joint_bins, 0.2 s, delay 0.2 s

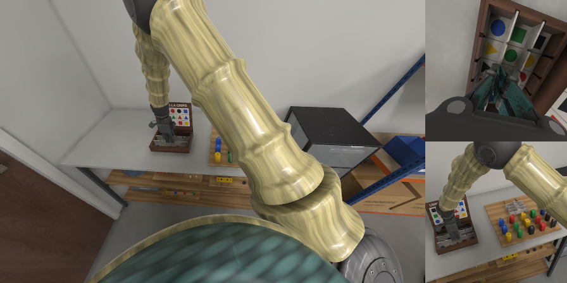R joints 130 -14 6 94 8 -35 126, 780 -45 58, 0 -1 -100, 88 -47 1, 3. Torso joints 613. Base. Head -24 46. Camera 123 -33 662, 64 -28 -72, -41 -91 0

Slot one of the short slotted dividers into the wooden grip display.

128 128 128 128 128 128 128 30 128 128 128 128 128 128
